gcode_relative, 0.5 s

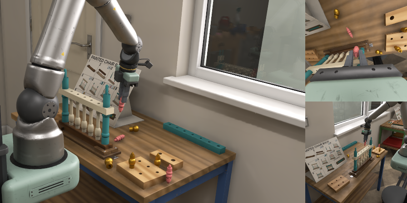R 464 120 219, 0 17 -99, -21 -97 -16, 17. Base. Camera -441 -921 657, 68 66 -31, 71 -70 7

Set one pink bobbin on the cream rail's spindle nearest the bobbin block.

G91 G1 X-61.1 Y52.0 Z45.3 A-8.6 B-0.2 C-2.9 S0.0
